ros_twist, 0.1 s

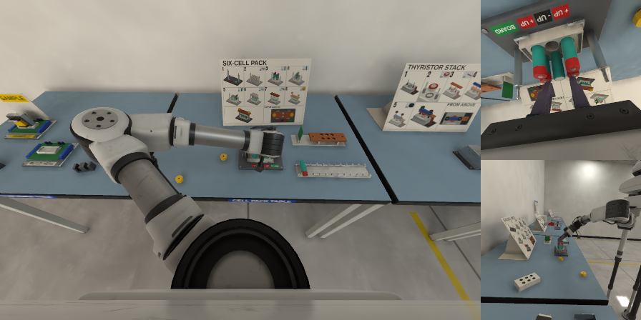R 701 -86 921, 70 -2 -71, 3 100 0, 32. Base. Head 0 53. Camera 244 0 1408, 60 0 -80, 0 -100 0

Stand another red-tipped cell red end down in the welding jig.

twist: {linear: {x: 0.000, y: 0.000, z: 0.032}, angular: {x: 0.00, y: 0.00, z: 0.00}}
gripper: {position: 0.032}
cmd_vel: {linear: {x: 0.000, y: 0.000}, angular: {z: 0.00}}
head: {pan: 0.00, tilt: 0.00}
